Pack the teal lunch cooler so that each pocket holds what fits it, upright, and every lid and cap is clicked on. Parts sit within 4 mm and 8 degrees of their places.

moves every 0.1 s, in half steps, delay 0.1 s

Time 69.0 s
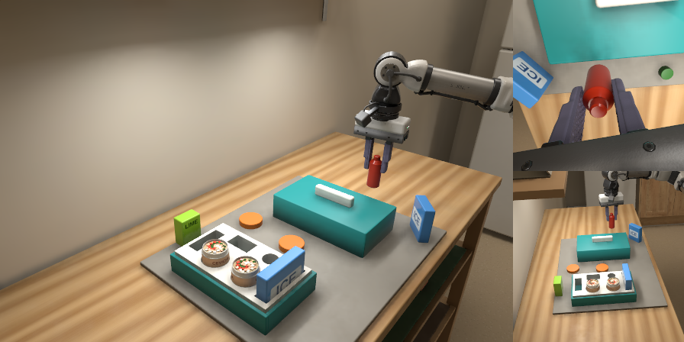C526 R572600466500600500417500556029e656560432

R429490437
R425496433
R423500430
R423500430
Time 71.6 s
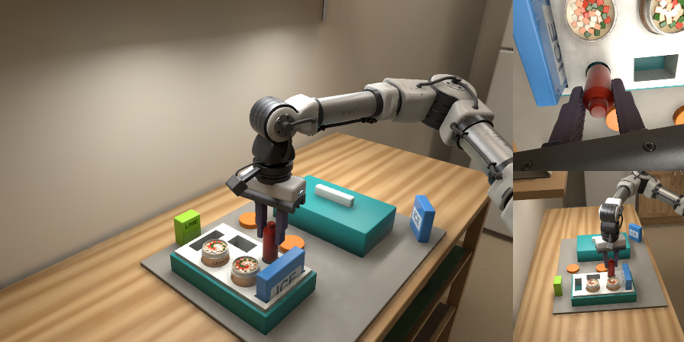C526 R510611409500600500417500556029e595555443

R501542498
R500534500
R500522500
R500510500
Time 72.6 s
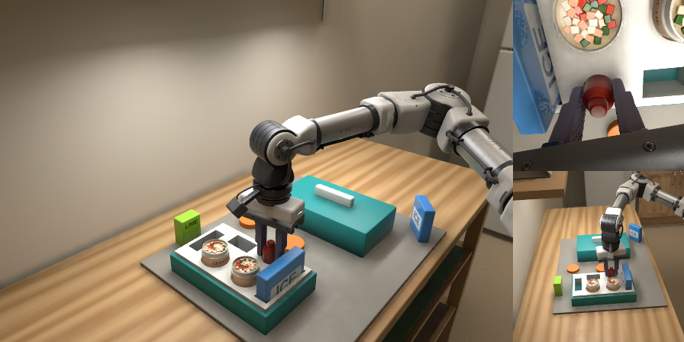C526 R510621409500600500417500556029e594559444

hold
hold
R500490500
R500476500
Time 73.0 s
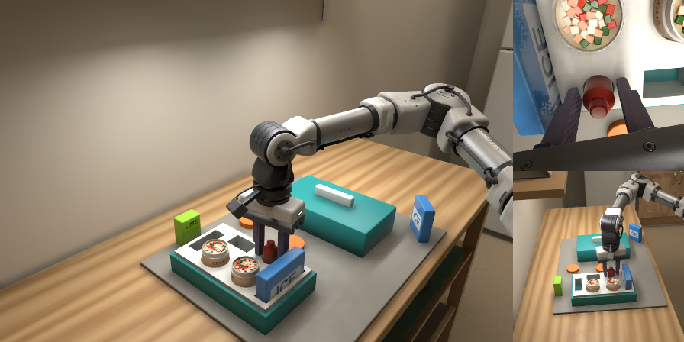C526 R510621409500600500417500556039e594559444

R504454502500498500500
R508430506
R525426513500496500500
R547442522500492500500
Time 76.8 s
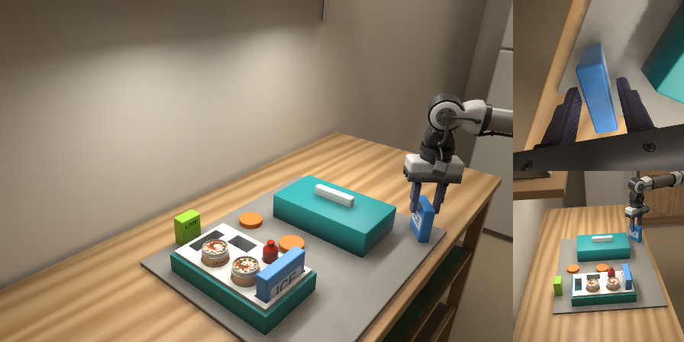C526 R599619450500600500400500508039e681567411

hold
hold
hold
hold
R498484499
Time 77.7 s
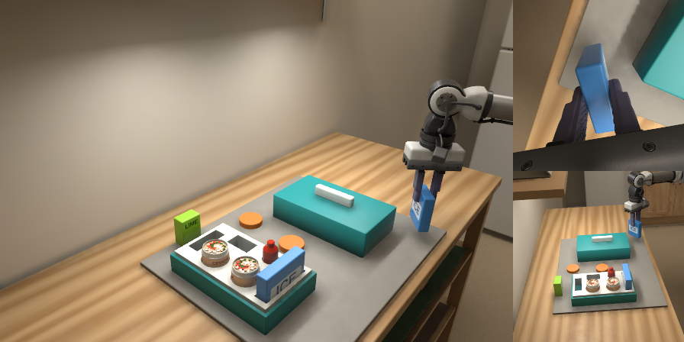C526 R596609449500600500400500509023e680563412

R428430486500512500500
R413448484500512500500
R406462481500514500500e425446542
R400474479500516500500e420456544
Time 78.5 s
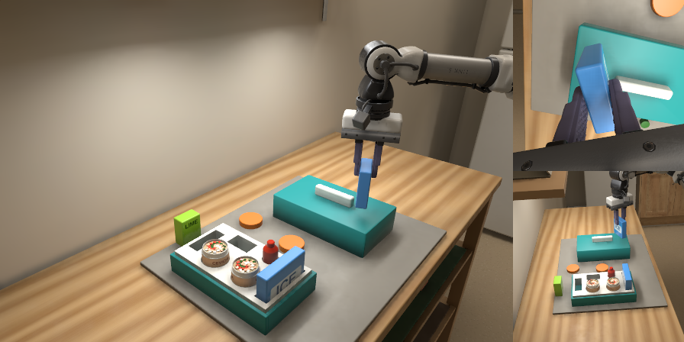C526 R557592441501600499405501530023e649547431

R396500479502516501500
R396500479499516502500
R396498479499516502500e397502521
R396498479502514501500e393516521
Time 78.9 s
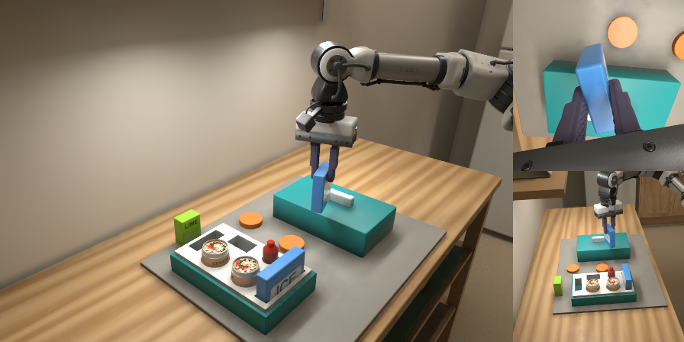C526 R534592436501600499409501541023e627546439

R396500479502514501500e393510511
R396500479502516501500
R398500480502516501500
R398502480500516500500
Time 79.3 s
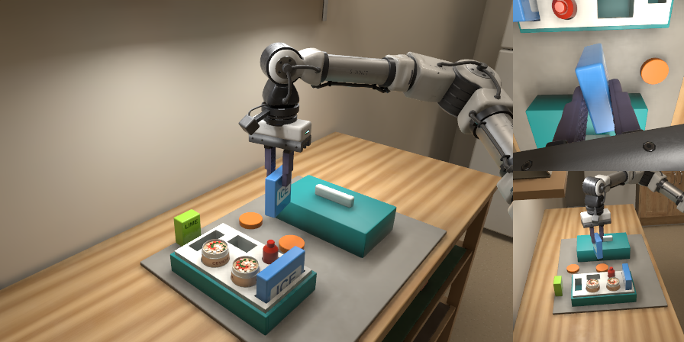C526 R511592431501600500415501552023e603547441

R396506479500516500500
R398512480502516501500
R401522481501516503500
R419536485501512503500
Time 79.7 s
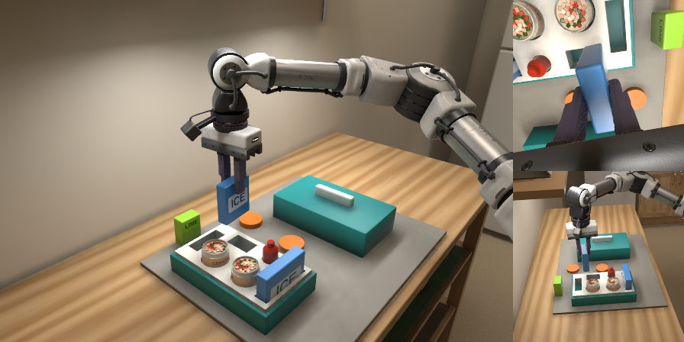C526 R489594426501600500422501562023e580548436

R441546490502508501500
R467542497
R487528499499502502500
R499514502
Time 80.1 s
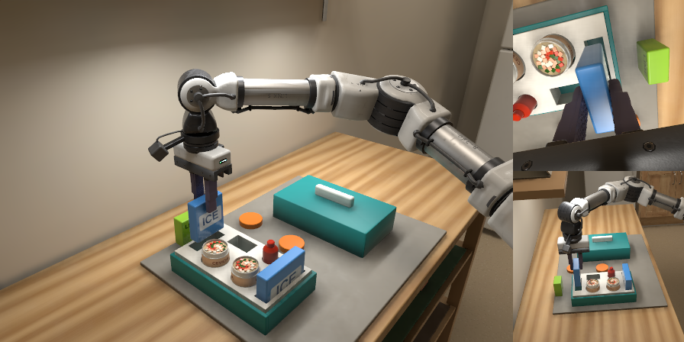C526 R478603424501600500425501566023e568553432

R502504501500500500500
hold
hold
R500502500
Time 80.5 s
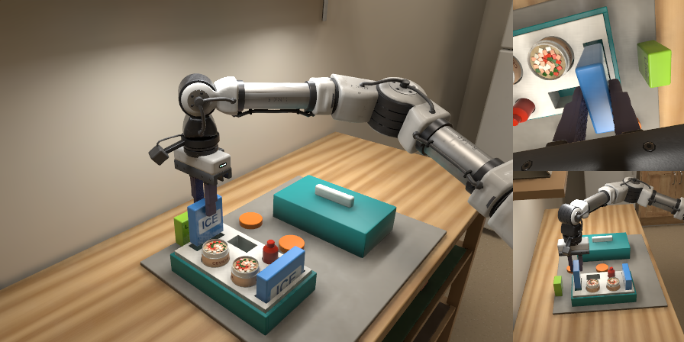C526 R478604424501600500425501566023e568554433

R500508500499500502500
R500518500
R500528500
R500538500
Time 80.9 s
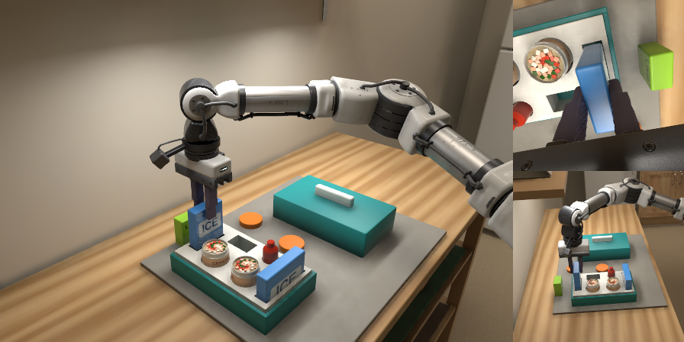C526 R478607424500600500425500566023e568555433

R500542500
R500534500
R500522500
R503510499
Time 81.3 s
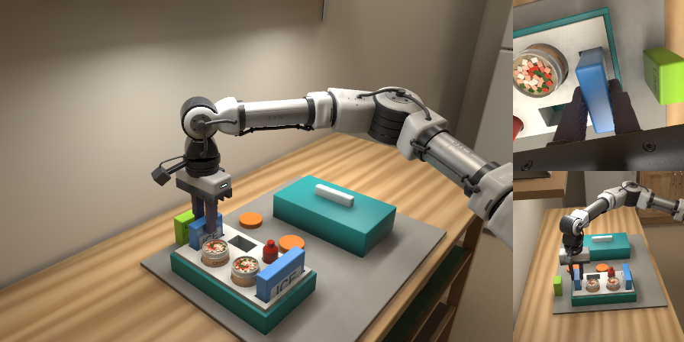C526 R478615424500600500425500566023e568559435

hold
hold
R500502500
R500500500500500500500
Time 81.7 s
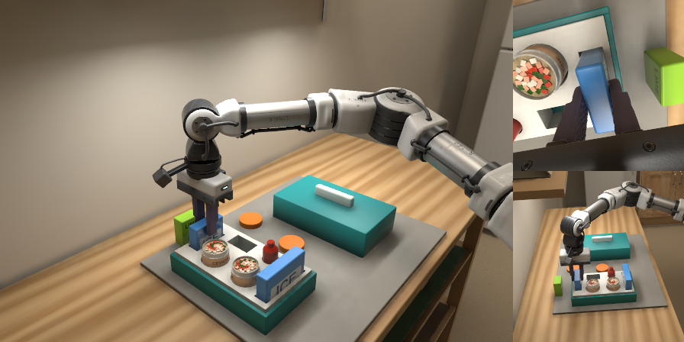C526 R478616424499600500425500567023e569559435

hold
hold
hold
R500500500500500500510
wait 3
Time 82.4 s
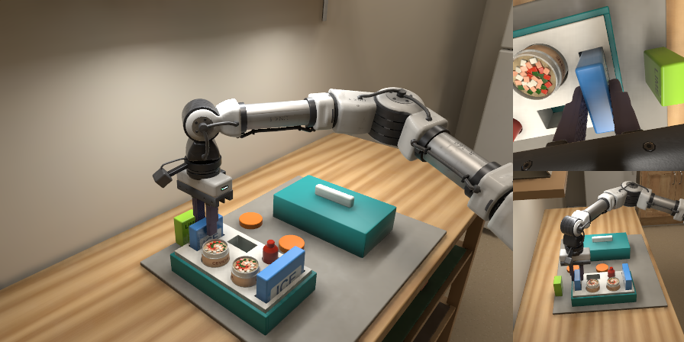C526 R478616424499600500425499566023e569559435

hold
R500490500
R500478500
R497462503
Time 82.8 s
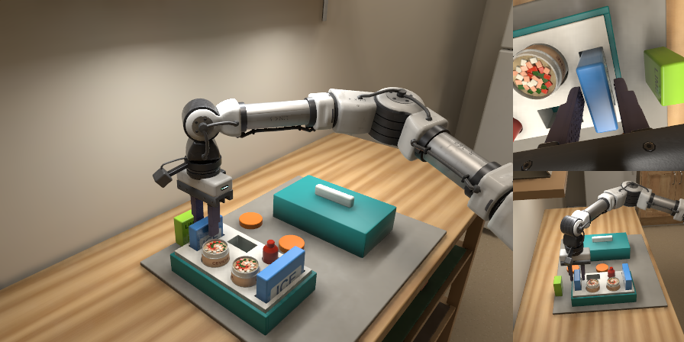C526 R478615424499600500425499566033e569559435

R494452508500500500506
R483462523501502498500
R470480539501502498510
R457496553500502500500
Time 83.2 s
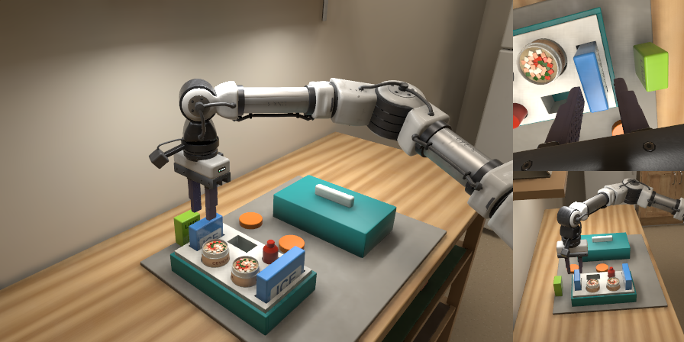C526 R476606426499600500426500567033e567556433

R453506563500504500500
R462518553
R473532536503502499500
R486532518
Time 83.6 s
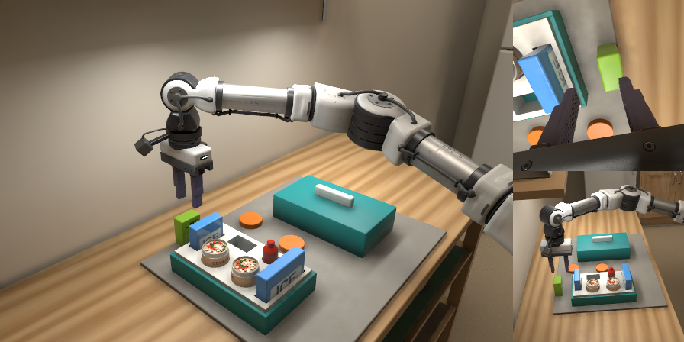C526 R467607438500600499427501569043e557559428

R495524507
R499514502
hold
hold
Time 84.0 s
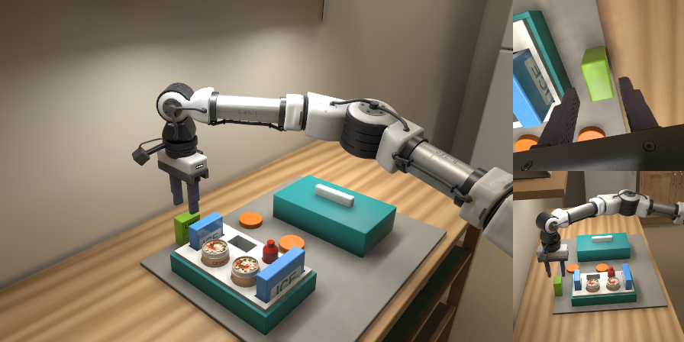C526 R465613440500600500428500569043e554562427

hold
R501512498
R501526498
R501538498500498500500
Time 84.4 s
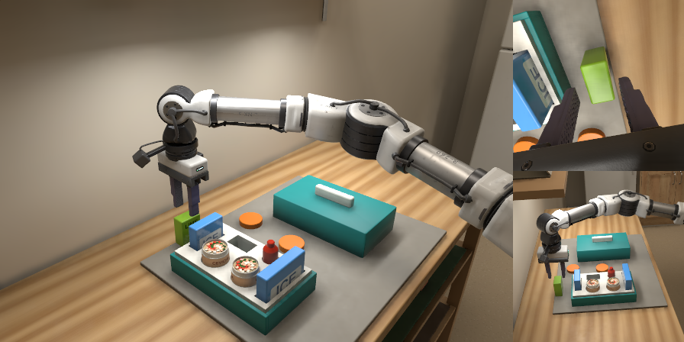C526 R465615440500600500428500569043e555563427

R500542500
R500536500
R500522500
R500510500
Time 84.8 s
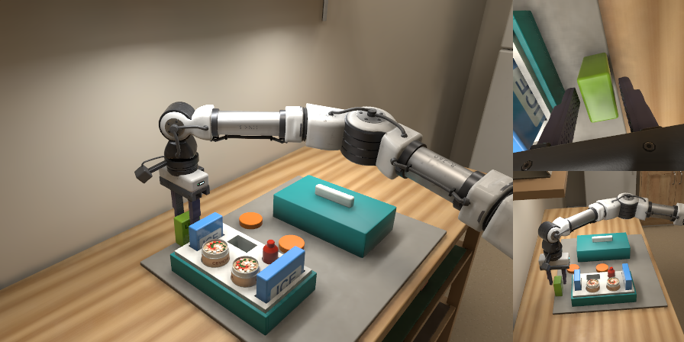C526 R465622440500600500427500568043e555567428

hold
hold
R500500500498500499482
hold
hold
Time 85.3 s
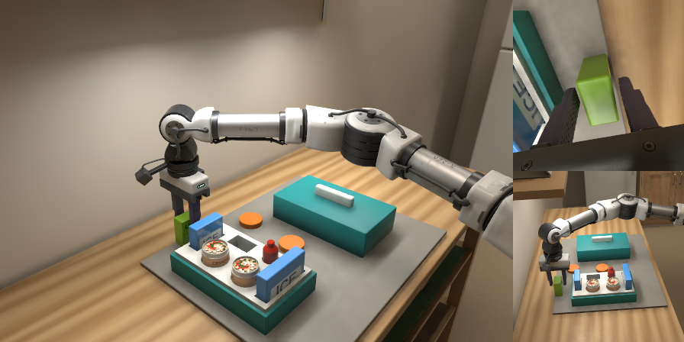C526 R465623440500600500427500568043e555567428

hold
hold
hold
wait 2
R500484500
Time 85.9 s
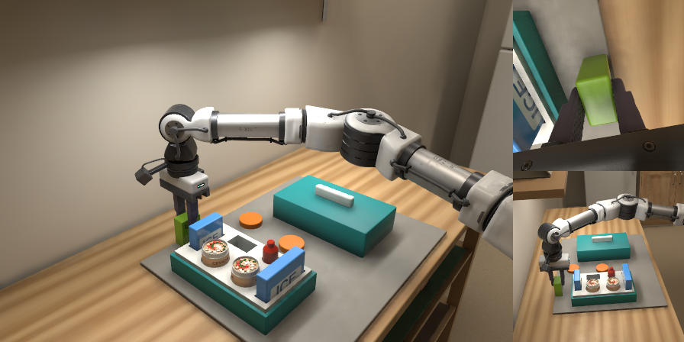C526 R465623440500600500427501568029e555567428

R503466499500502500500
R505440498500508500500
R509418495500514500500
R518406488500528500500
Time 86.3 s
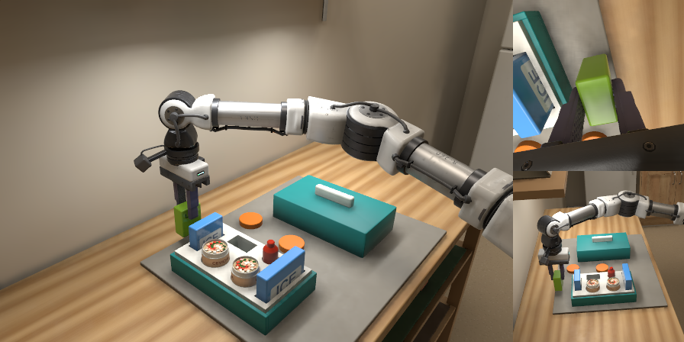C526 R466614440500600500430500571029e555564428

R529408482500542500500
R537422479500552500500
R542438474500558500500
R544458473500562500500
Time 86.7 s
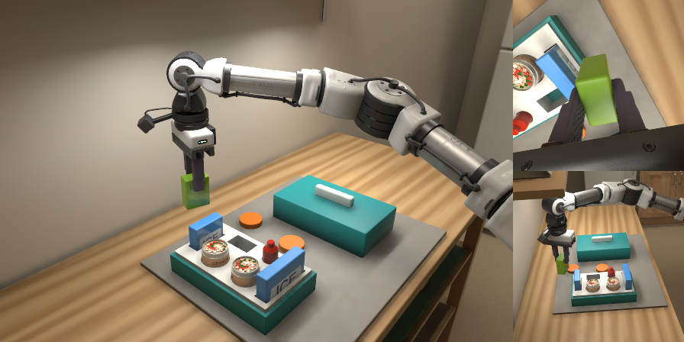C526 R473595436500600500457500590029e561553428

R544472473500564500500
R544486473501566498500e542480514
R543496471501566498500e545492517
R543506471500564500500e544496519
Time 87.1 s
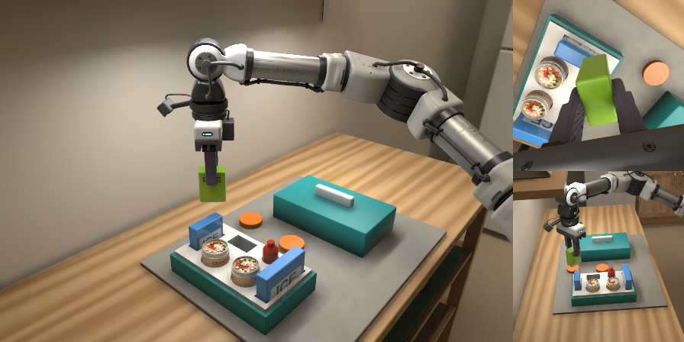C526 R483590430500600500504500600029e571546431

R544518473500564500500e540512524
R544534473500564500500e542516525
R542550474498560499500e540522524
R533560479498546499500e528538525
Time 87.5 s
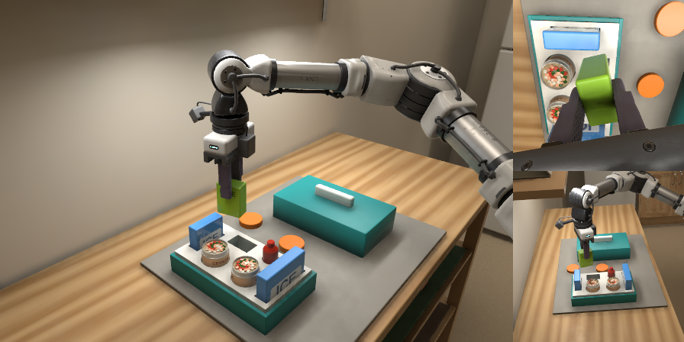C526 R492596424500600501550499587029e581547436

R522562485500532500500e517540521
R509548493500518500500
R503528497
R501514498
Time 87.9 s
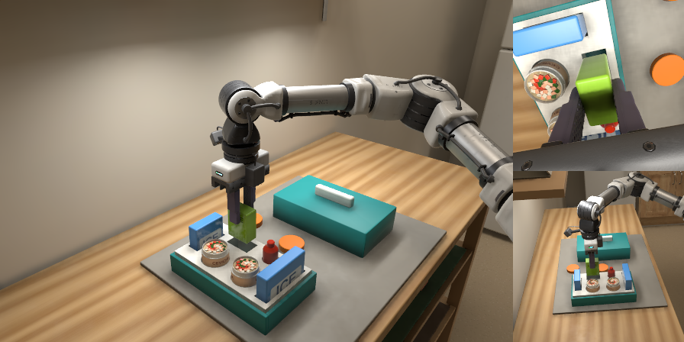C526 R496607421500600500566500575029e585554440

hold
hold
R500498500
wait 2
R499504502
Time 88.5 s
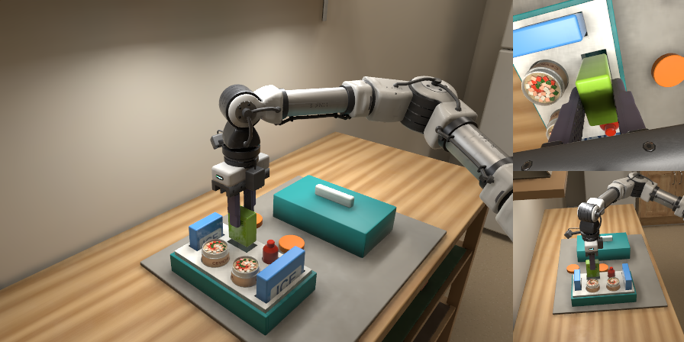C526 R496609421500600500566500575029e585555441

R499510502
R498520499
R498528499
R500538500
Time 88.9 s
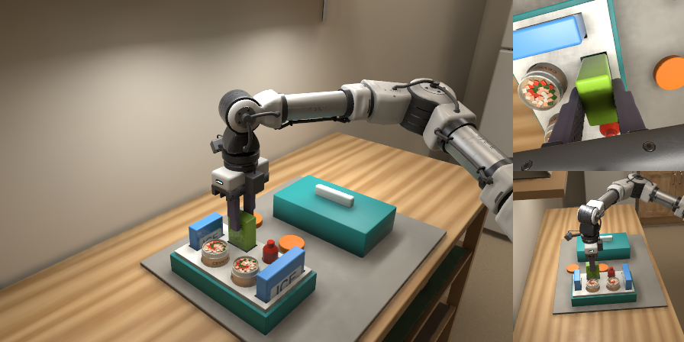C526 R496612421500600500566500575029e585556441

R502542501
R500534500
R500522500
R501512498
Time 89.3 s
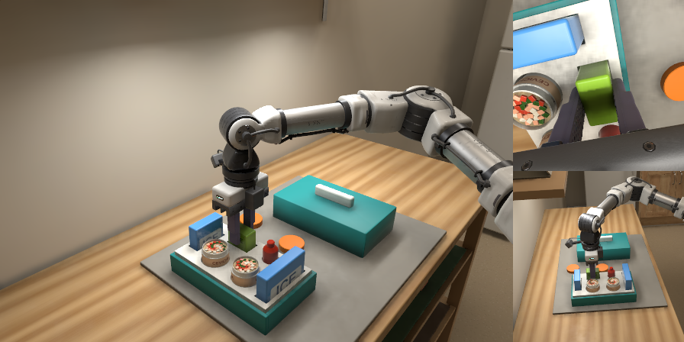C526 R496620421500600500566500575029e585560442

hold
hold
R500500500500500500510
hold
hold
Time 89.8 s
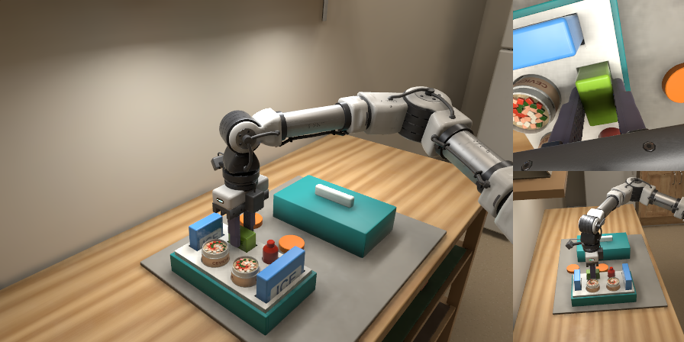C526 R496620421500600500566500575029e585560442

hold
R500492500
R500474500
R501460503
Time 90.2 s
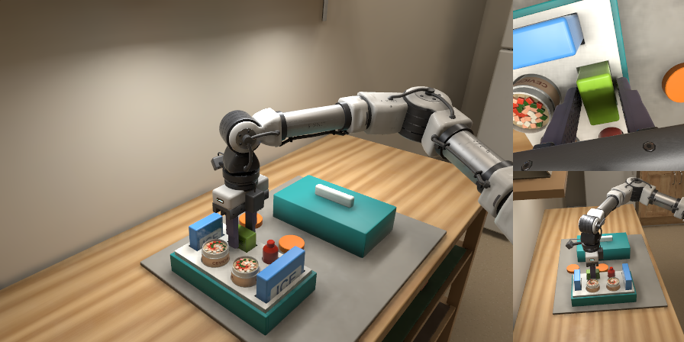C526 R496620421500600500566500575039e585560442

R501452507
R503460528500500500512
R507478560
R510496587500500500532
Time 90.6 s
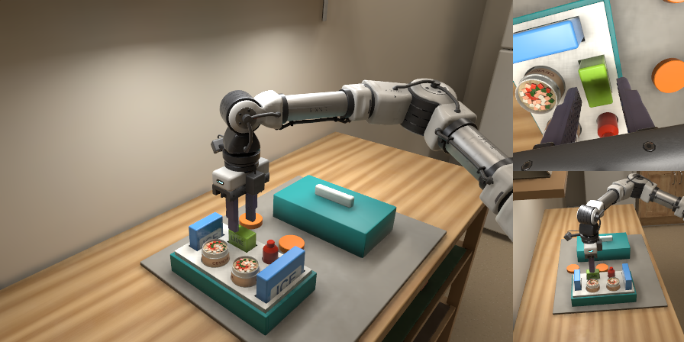C526 R496611424500600500566500575039e586556441

R511508601
R512520603
R513532601
R510546587
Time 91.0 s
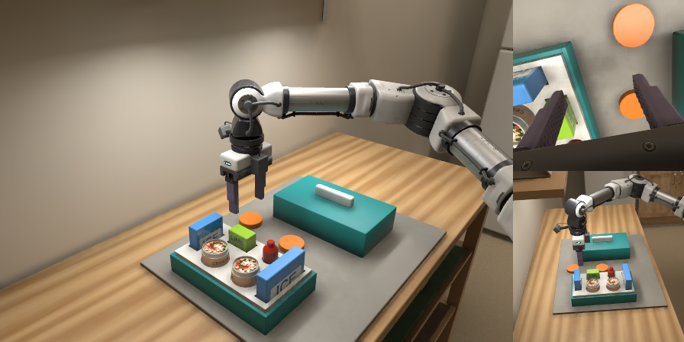C526 R499612444500600500566500575071e589559443

R508560562
R504558537
R502544516
R500524504
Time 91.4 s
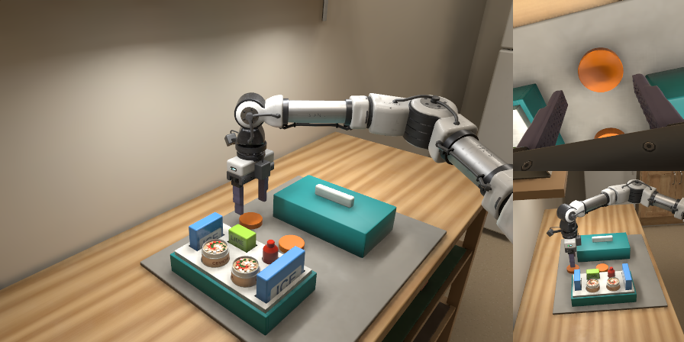C526 R500623459500600500566500575071e590566445

hold
hold
hold
R500508500
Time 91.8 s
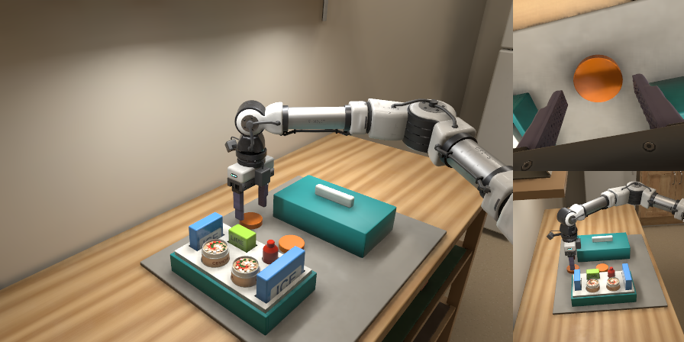C526 R500626460500600500566500575071e590567445

R497518501
R497526501
R498528499
R500524500
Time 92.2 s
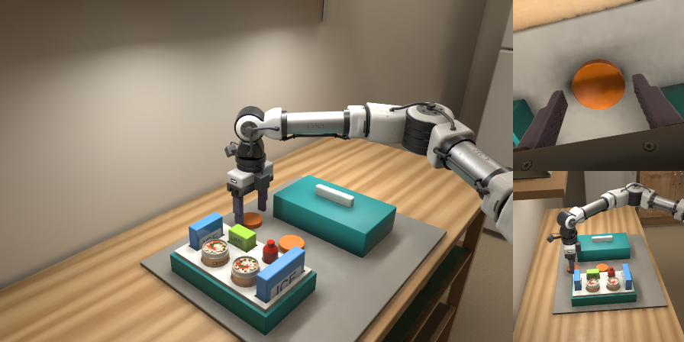C526 R500631460500600500566500575071e590569445

R500516500
hold
hold
R500500500500500500460
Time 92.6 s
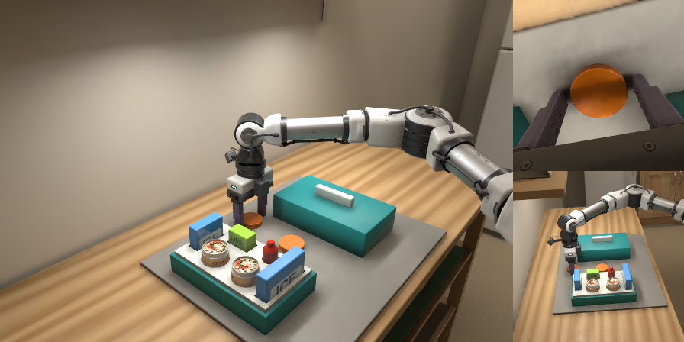C526 R500633460500600500566500575071e590571445

R500500500500500500460
R500500500500500500460
hold
R500500500500500500460
R500500500500500500460
R500500500500500500490
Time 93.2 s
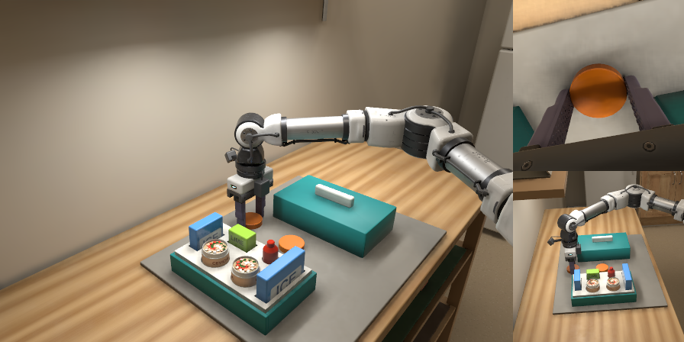C526 R500633460500600500566500575056e590571445

R500500500500500500490
R500500500500500500490
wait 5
R500484500
R499466497
R496440485
R490420472
